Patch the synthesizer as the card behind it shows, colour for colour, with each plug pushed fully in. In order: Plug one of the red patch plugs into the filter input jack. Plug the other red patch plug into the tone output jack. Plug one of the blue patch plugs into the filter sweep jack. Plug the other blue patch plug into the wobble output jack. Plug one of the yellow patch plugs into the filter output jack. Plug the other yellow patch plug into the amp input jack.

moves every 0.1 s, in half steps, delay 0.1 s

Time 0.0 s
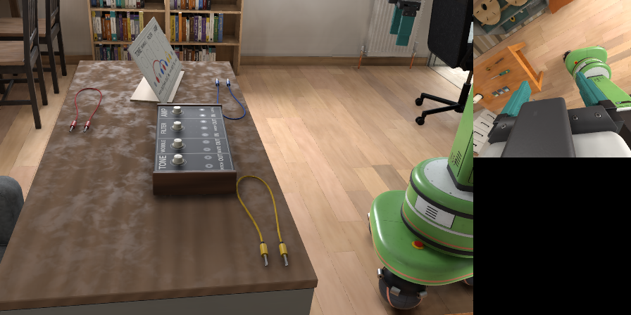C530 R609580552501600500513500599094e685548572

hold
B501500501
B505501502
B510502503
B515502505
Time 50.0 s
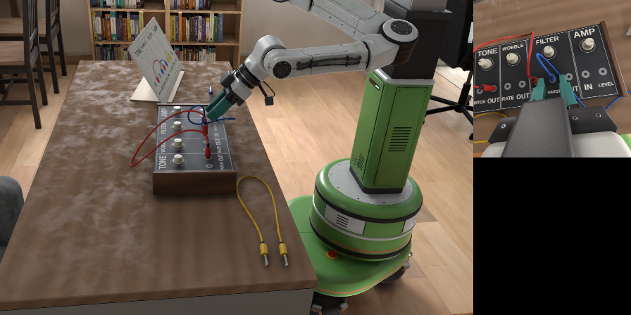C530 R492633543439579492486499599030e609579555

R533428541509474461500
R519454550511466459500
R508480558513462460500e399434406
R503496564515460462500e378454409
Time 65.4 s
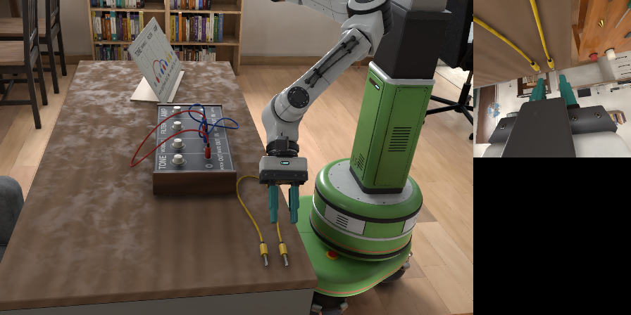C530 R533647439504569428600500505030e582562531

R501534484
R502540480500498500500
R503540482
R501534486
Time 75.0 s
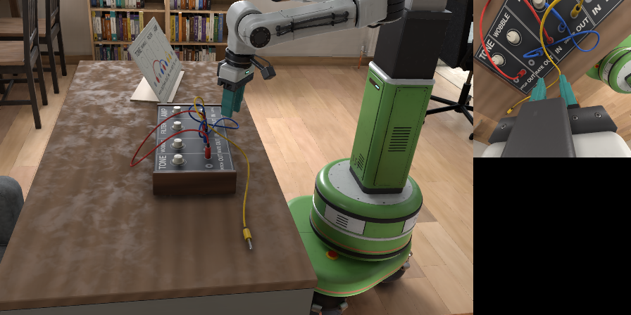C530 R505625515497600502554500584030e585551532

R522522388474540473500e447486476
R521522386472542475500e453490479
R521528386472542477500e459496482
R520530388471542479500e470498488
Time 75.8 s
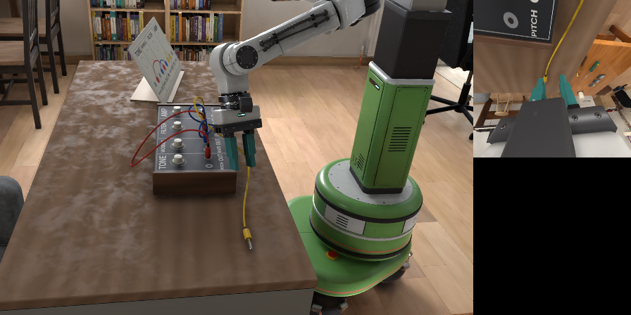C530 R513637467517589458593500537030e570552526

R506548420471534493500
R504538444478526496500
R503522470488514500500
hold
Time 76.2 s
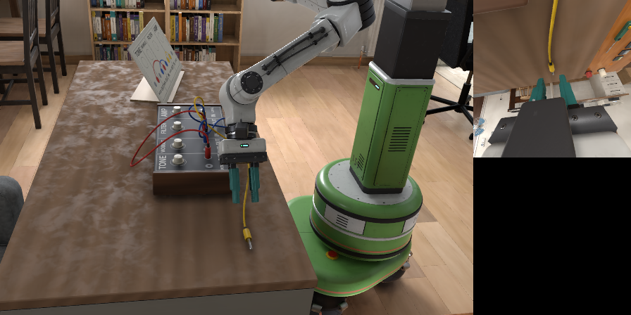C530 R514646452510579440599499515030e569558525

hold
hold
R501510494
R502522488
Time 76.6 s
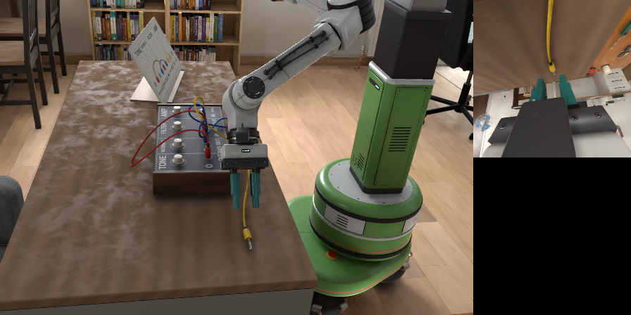C530 R514647451509579439599500515030e569559525

R503534482500498500500
R504540478
R504538480
R503534484
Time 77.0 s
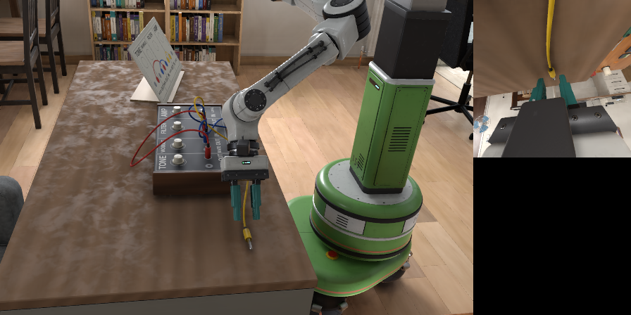C530 R515654447510579440599500516030e566566525

R502524490
R501516494
R501506496
hold
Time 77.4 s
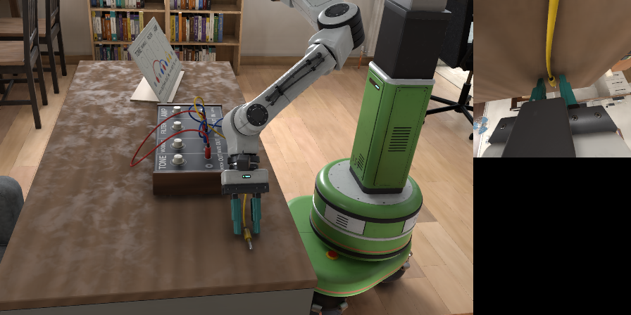C530 R515659445510579439599500516030e565569525

hold
R500504500500500500470
hold
hold
hold
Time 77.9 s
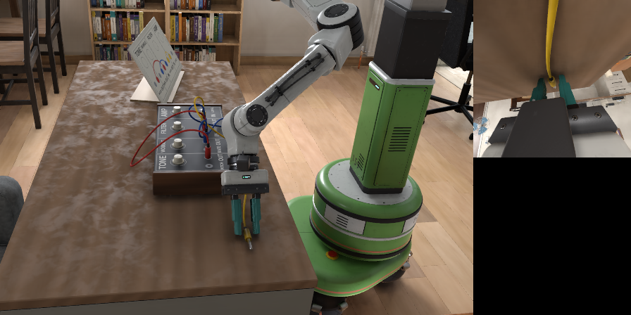C530 R516659445510579439599500516019e565569525

hold
hold
R497488504504496503500e496488497
R496462513511490504500
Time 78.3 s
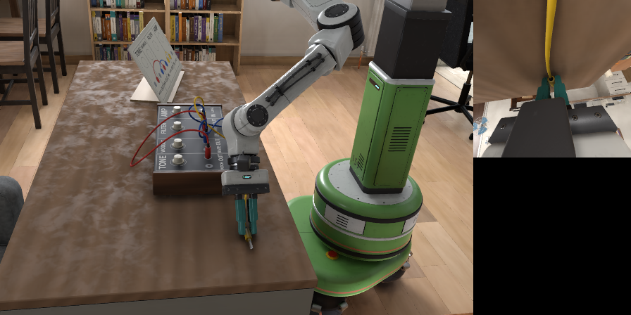C530 R516658445510580440599500517013e565568525

R494434531523482506500
R492422557533470508500
R488424579539462511500
R484432591540460515500
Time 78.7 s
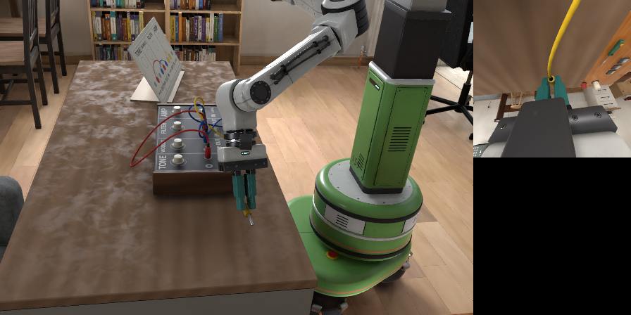C530 R513643456515591461593501536013e567559525

R484444601537458519500e523472508
R482454609537456521500e532480512
R482462619535456523500e544492516
R481468625532458526500e557504523
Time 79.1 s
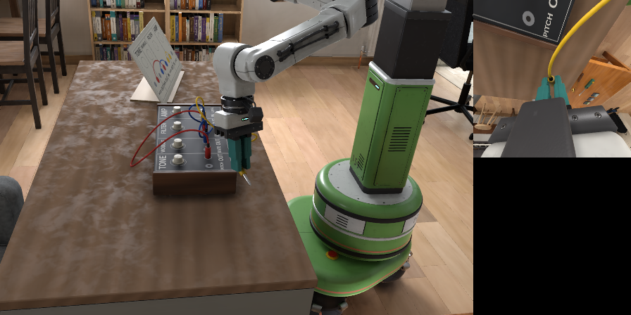C530 R510633479508599489578501563013e574555527

R481476629530458528500e564514528
R480478631529458530500
R480480631525458531500e576526540
R482484631523460533500e577532549
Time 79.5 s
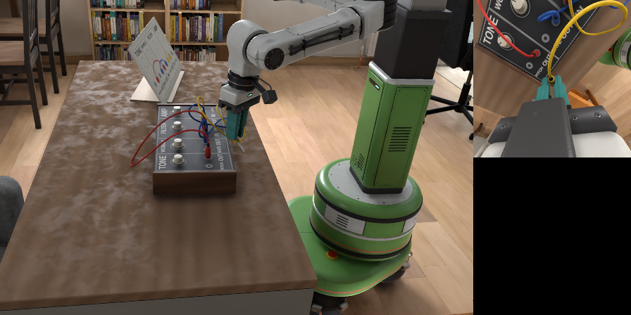C530 R506629506487599507555501584013e589558534

R480486631520460534500e581536557
R481488629516460533500
R477490628514460535500
R473492625511460539500e569562578
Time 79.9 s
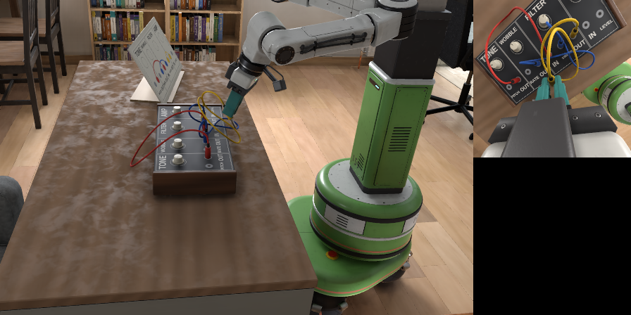C530 R502627533461591510528501596013e605567547

R466498618509460540500e561572580
R460502611507462542500e546584582
R453508591505466542500e528598578
R450514564501472539500e511606573
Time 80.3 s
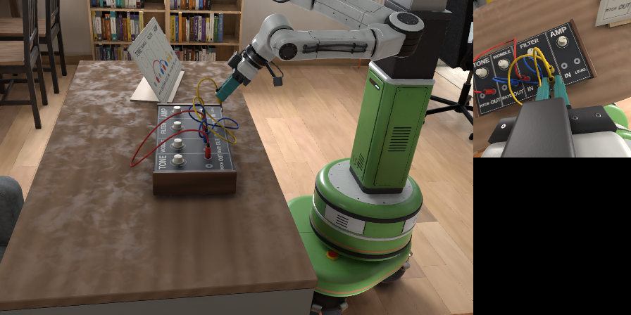C530 R495627554437578501503501600013e613579560

R452516538498478532500e495598560
R460516517498486522500e487574540
R473512505500494512500
hold
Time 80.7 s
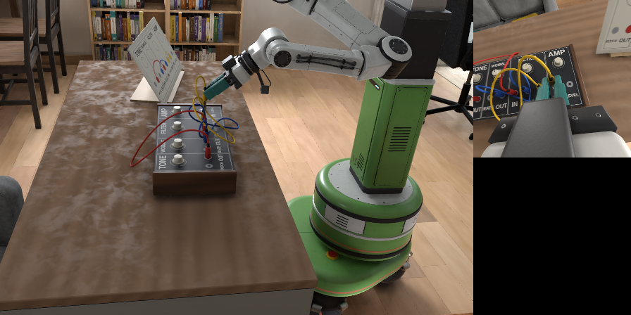C530 R485631561422562491489500599013e613601573

hold
R500500500
hold
R500506500
R502514500
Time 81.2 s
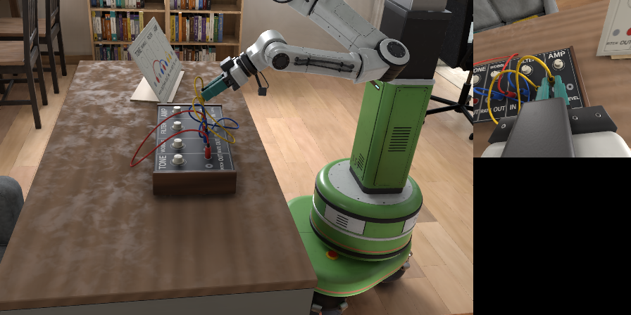C530 R485631561422562491489500599013e613601573

R500520500
R500522500
R500518500
hold
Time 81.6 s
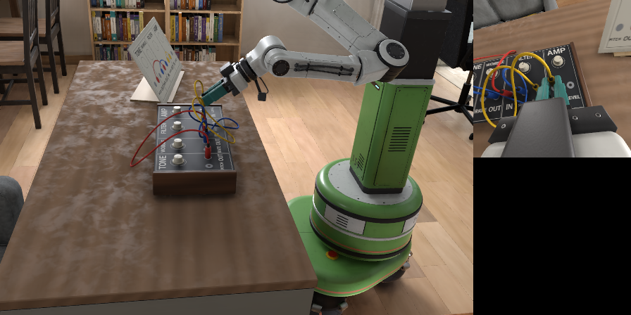C530 R485636561422562491489500599013e613602574

hold
hold
R500508500
R500518500
R500520500
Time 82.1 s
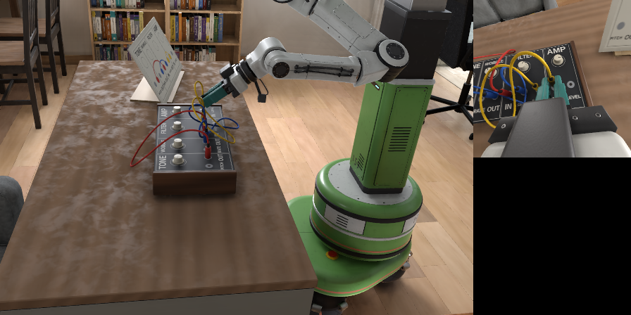C530 R485637561422562491489500599013e613603575

R500520500
R500520500
R502520500
R500524500
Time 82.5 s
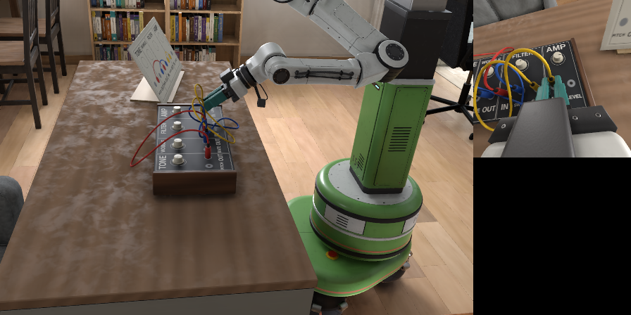C530 R485640561421561491489500599013e613603576

R500526500501500496500
R500522500
R500522500
hold
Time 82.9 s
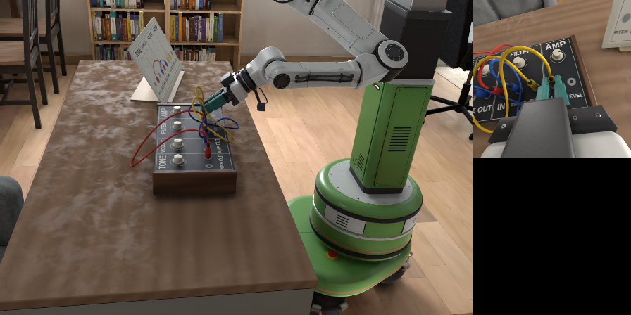C530 R485642561421560491488500599013e613603577

hold
R500506500
R500500500
hold
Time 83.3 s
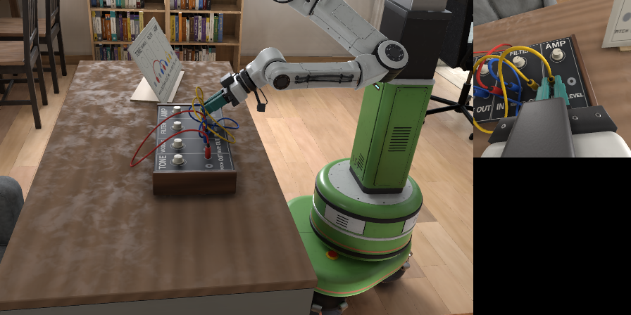C530 R485642561421561491489500599013e613603576

hold
hold
R500500500500500498517
hold
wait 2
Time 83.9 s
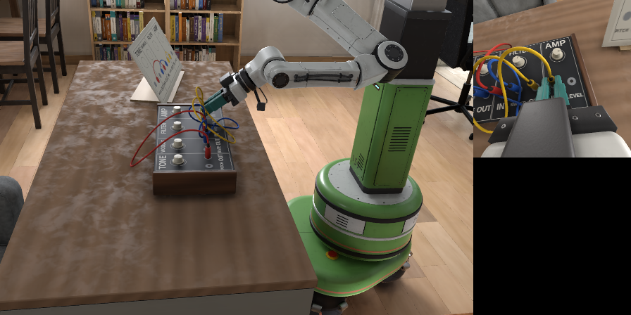C530 R485642561422562491489500599019e613604576

hold
hold
R502496500
R510484500e509492508
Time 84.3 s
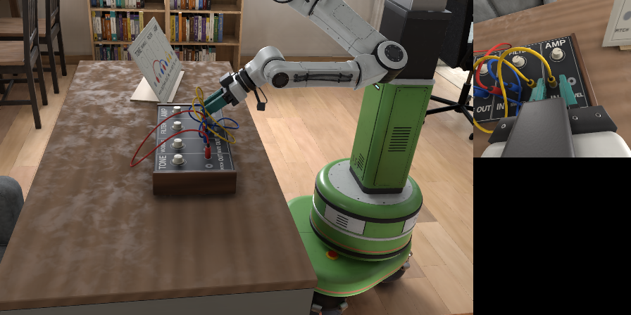C530 R485642561422562491489500599030e613603575

R521468498500500498500
R530452489501500492500
R537442478503500486500
R534438468501500484500
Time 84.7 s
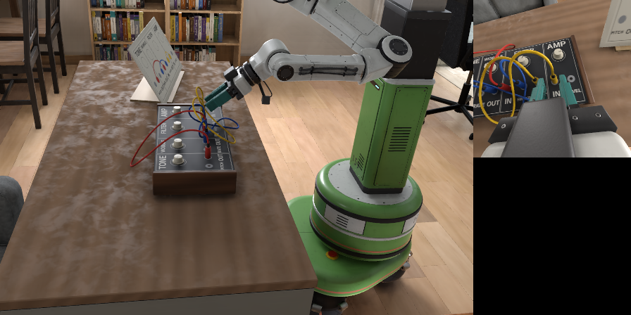C530 R490635560425565491489500599030e617594573

R532440459501500484500
R529442452503500484500
R528446448503500484500
R527448444501500482500
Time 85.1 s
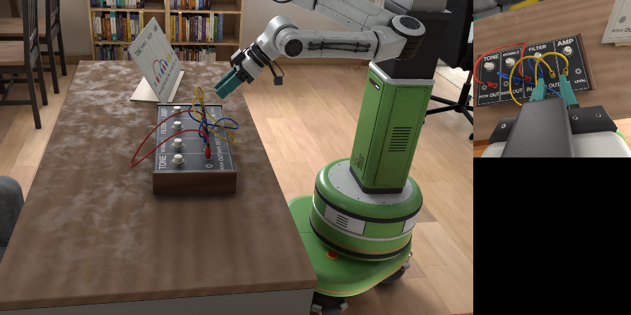C530 R497622550433574492489500599030e618577565

R525450443501500482500
R517460452503500486500
R510472465502500490500
R506486481
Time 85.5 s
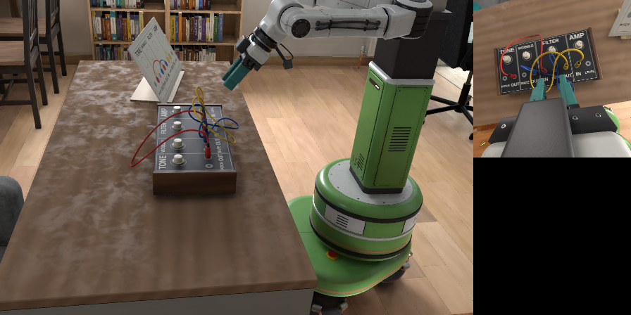C530 R501612540442582494489500599030e616565559

hold
hold
hold
hold
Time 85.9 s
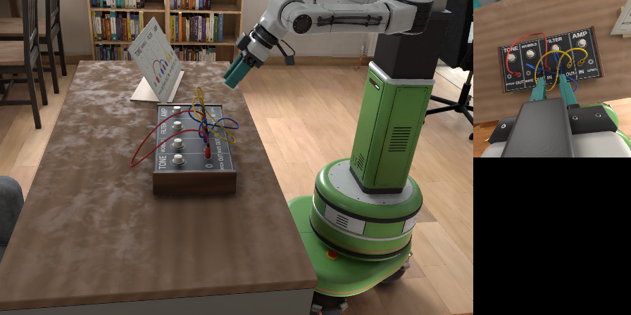C530 R501611538444582494489500599030e615565559

hold
hold
hold
hold
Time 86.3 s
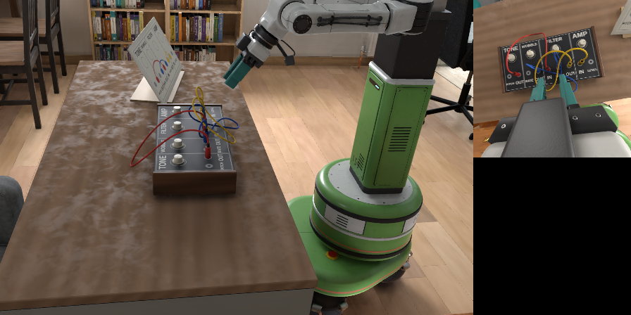C530 R501611538444582493489500599030e615565559

hold
hold
hold
hold
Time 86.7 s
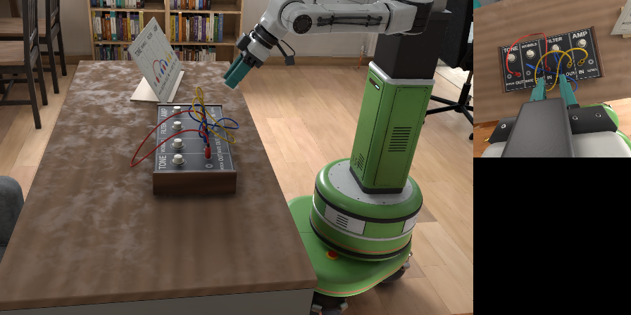C530 R501611538444582493489500599030e615565559

done
